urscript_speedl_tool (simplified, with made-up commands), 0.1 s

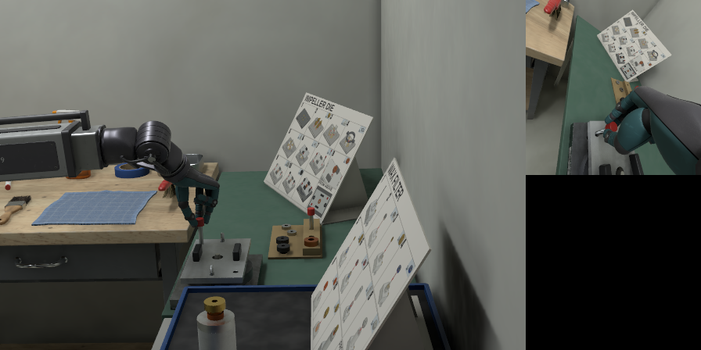R -166 552 1565, 5 100 -1, 63 -2 78, 9, tips 15 34 122, 24 55 121, 5 61 123, -8 29 64, -17 31 56. Base. Camera 1573, -1 28 96, 100 4 0

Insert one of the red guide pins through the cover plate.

speedl(in_tool([0.001, 0.000, 0.019, 0.00, 0.00, 0.00]), a=5)
rq_move(255)
set_thumb([0.000, 0.000, 0.000])
set_index([0.000, 0.000, 0.000])
set_middle([0.000, 0.000, 0.000])
set_ring([0.000, 0.000, 0.000])
set_little([0.000, 0.000, 0.000])
set_base([0.000, 0.000, 0.00])
